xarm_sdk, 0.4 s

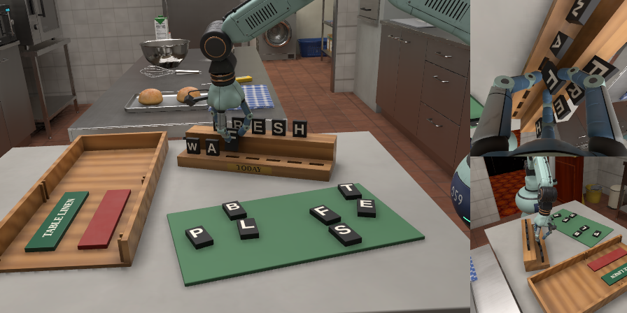R 583 -272 100, -8 -24 -97, -35 -90 25, 33, tips 0 -21 145, 24 11 146, -24 11 146. Base. Camera 596 841 481, -2 -93 -37, -100 4 -4
arm.set_servo_cartesian([583.2, -272.1, 100.2, 165.4, -0.9, -21.1])
arm.set_gripper_position(198)
arm.move_thumb(0.0, -20.7, 145.1)
arm.move_index(23.7, 11.4, 146.1)
arm.move_middle(-24.2, 11.0, 146.4)
base.move(0.0, 0.0, 0.0)

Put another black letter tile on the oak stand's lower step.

arm.set_servo_cartesian([581.2, -270.1, 86.9, 168.6, -4.2, -20.8])
arm.set_gripper_position(108)
arm.move_thumb(0.0, -20.3, 144.9)
arm.move_index(17.1, 10.3, 144.0)
arm.move_middle(-17.2, 9.8, 144.3)
base.move(0.0, -0.1, 0.0)
